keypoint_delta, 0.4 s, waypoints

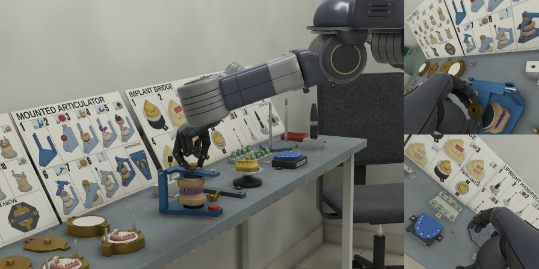R 365 283 2134, 0 100 0, -89 0 46, 68, tips 15 5 124, 23 88 125, 6 88 125, -10 41 66, -21 40 59. L -33 394 1636, -1 100 0, 97 0 23, 19, tips 15 -30 124, 24 -64 125, 6 -64 125, -10 -40 63, -21 -39 56. Base. Camera 521, 0 19 98, 100 2 0

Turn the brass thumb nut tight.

R500500500504500498496500502t500500500m500500500l500500500 L501503500485500491513500510t502481494i498510497m500510496r500500496l501500498 B500500500
